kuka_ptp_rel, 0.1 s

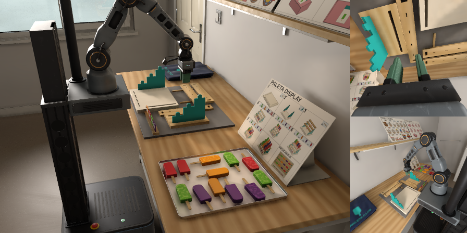R joints 7 24 113 1 43 -6, 474 -49 203, 0 1 -100, 2 100 1, 32. Torso joints 579. Base. Camera 12 -1536 775, 23 86 -45, 96 -27 -1

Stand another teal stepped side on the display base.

PTP_REL {A1 2.79, A2 1.16, A3 -2.00, A4 -0.01, A5 0.84, A6 -2.78}
